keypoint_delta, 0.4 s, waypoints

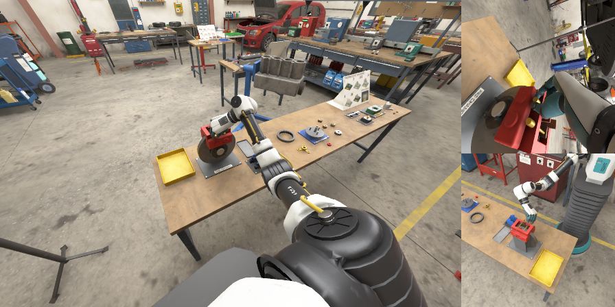R -71 485 609, -28 87 41, -88 -6 -48, 0, tips 15 37 124, 16 58 125, 6 44 68, -10 40 59, -21 40 54. Base. Head -35 44. Camera 748, 0 71 71, 100 0 0

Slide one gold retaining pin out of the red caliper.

R503500493t506539477i508464478m500500495r500502497l500501498 B500500500
